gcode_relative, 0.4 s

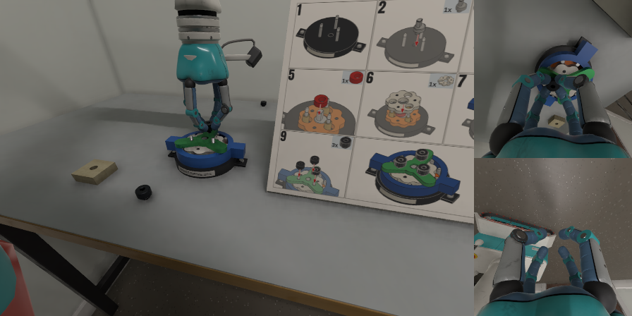R -155 -412 451, -1 0 -100, -89 45 1, 30, tips 0 -22 123, 21 0 123, 0 22 123, -21 0 123. L 373 269 887, 0 0 -100, 12 -99 0, 14, tips 0 13 123, 14 0 122, 0 -14 123, -13 0 123. Base. Head 34 34. Camera 149 50 1017, 68 47 -57, 56 -83 0

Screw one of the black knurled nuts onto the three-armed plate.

T2 G91 G1 X0.0 Y0.0 Z0.0 A0.1 B-0.1 C-51.0 S0.0
